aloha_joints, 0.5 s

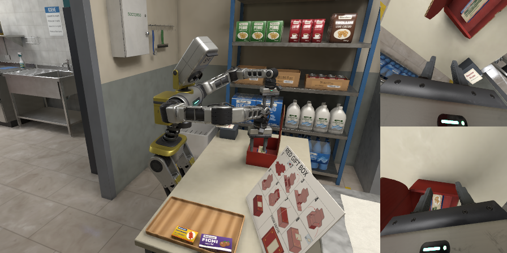R joints 100 21 -102 87 99 -81 133, 476 -63 124, 1 0 -100, -93 -36 -1, 56. L joints 118 51 -107 83 107 -97 -30, 487 313 252, 0 -1 -100, -87 -50 0, 38. Torso joints 374. Base. Camera 543 -1261 700, -32 87 -36, 94 35 0
[2.065, 0.889, -1.876, 1.445, 1.870, -1.693, -0.519, 0.35, 1.739, 0.370, -1.789, 1.515, 1.732, -1.417, 2.314, 0.51, 0.374, 0.000, 0.000, 0.000]

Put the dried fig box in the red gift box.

[2.063, 0.891, -1.877, 1.448, 1.868, -1.690, -0.518, 0.35, 1.759, 0.809, -1.817, 1.720, 1.679, -1.446, 1.721, 0.53, 0.376, 0.000, 0.000, 0.000]
